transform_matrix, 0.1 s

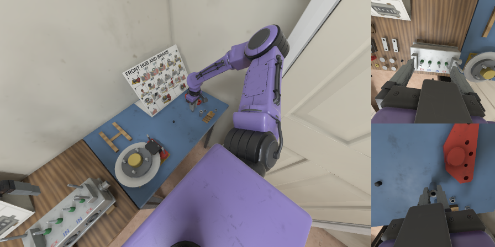R 442 -474 43, 0 0 -100, 6 -100 0, 20. L 448 286 244, 0 0 -100, 0 -100 0, 94. Base. Head -46 56. Camera 99 -51 659, 39 -40 -83, -72 -70 0
right matrix: 0.998 0.061 0.001 0.442 0.061 -0.998 0.003 -0.474 0.002 -0.003 -1.000 0.043; gripper: 0.020
left matrix: 1.000 -0.002 0.000 0.448 -0.002 -1.000 -0.001 0.286 0.000 0.001 -1.000 0.244; gripper: 0.094
base: 0.000 0.000 0.000
head: -0.800 0.982

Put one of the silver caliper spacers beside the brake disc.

right matrix: 0.998 0.062 0.000 0.443 0.062 -0.998 0.003 -0.471 0.001 -0.003 -1.000 0.056; gripper: 0.000
left matrix: 1.000 -0.002 -0.001 0.448 -0.002 -1.000 0.000 0.286 -0.001 0.000 -1.000 0.244
base: 0.000 0.000 -0.001
head: -0.798 0.981
